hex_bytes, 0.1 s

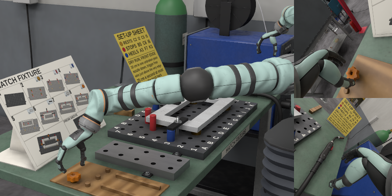R 543 437 1967, 0 100 0, -74 0 67, 64, tips 13 1 104, 18 78 105, 3 77 105. L -214 589 1153, 0 100 0, 80 0 60, 49, tips 13 -9 105, 20 -70 105, 5 -70 105. Base. Camera 623, 0 32 95, 100 0 0

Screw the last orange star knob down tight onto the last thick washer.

80080080080080080034D8008008008008008008008008007FD7FD84A800800800652800800800800800800800800800800800800
